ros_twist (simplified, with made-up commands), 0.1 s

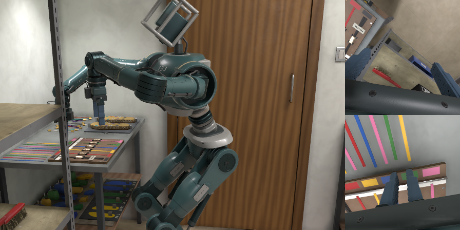R 508 -244 52, 0 1 -100, -44 -90 -1, 15. L 401 162 231, 0 0 -100, 0 100 0, 110. Base. Camera 582 1465 582, -33 -91 -26, -94 34 0

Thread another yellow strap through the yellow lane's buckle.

right_twist: {linear: {x: 0.046, y: -0.068, z: -0.034}, angular: {x: 0.00, y: 0.00, z: 0.00}}
right_gripper: {position: 0.015}
left_twist: {linear: {x: 0.000, y: 0.000, z: 0.000}, angular: {x: 0.00, y: 0.00, z: 0.00}}
left_gripper: {position: 0.110}
cmd_vel: {linear: {x: 0.000, y: 0.000}, angular: {z: 0.00}}
